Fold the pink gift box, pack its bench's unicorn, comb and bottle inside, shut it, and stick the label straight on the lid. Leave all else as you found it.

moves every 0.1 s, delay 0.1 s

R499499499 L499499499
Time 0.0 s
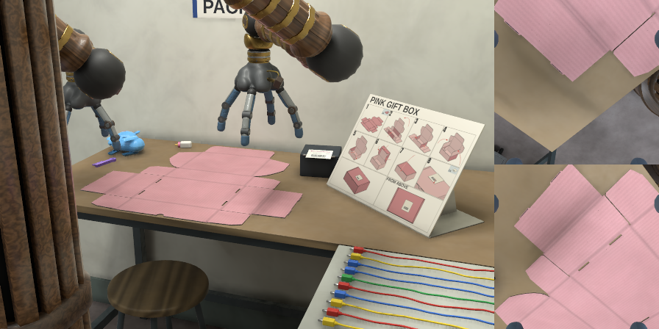C519 R509603629500600500406500533195t500390679i609500679m500609679r391500679e543539531 L381619657500600500594500467195t500610679i610500679m500390679r390500679e422553560

B503500500
B511501499
B522501498
B530501497
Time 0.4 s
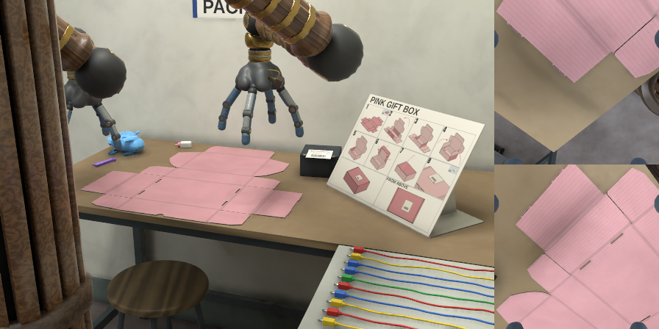C519 R509602631500600500406500533195t500390679i609500679m500609679r391500679e544539533 L382618659500600500594500467195t500610679i610500679m500390679r390500679e422553562

B534502497
L499501501 B533502497
B528501498
B519501499
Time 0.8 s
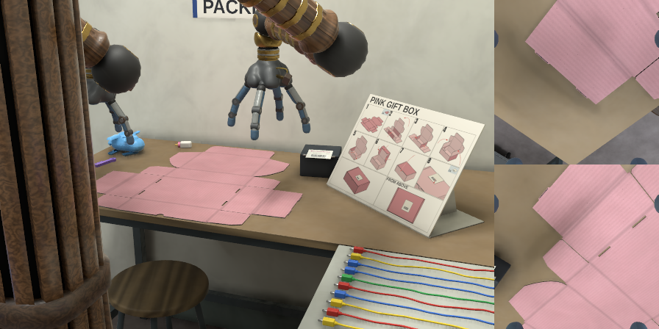C519 R515604646500600500406500534195t500390679i609500679m500609679r391500679e548539545 L388620674500600499594500466195t500610679i610500679m500390679r390500679e427553576

R497496495 B508501499
hold
hold
hold
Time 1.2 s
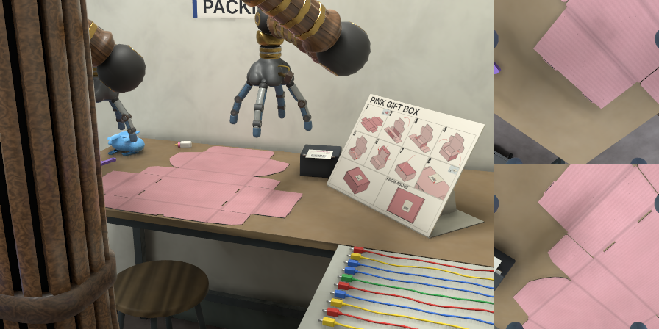C519 R516602647500600500406500534195t500390679i609500679m500609679r391500679e550539549 L389618676500600500594500466195t500610679i610500679m500390679r390500679e429553580

hold
hold
hold
hold
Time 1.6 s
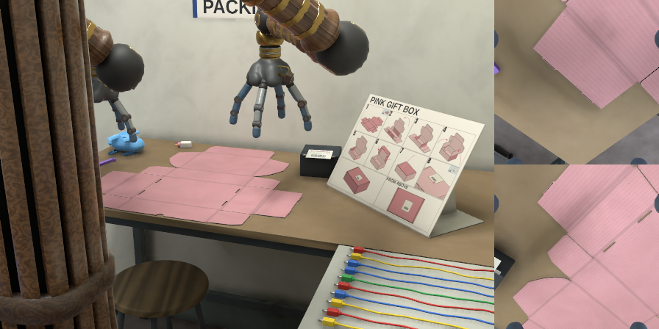C519 R516603648500600500406500534195t500390679i609500679m500609679r391500679e549539549 L389619677500600500594500466195t500610679i610500679m500390679r390500679e428553580

hold
hold
hold
L499499501
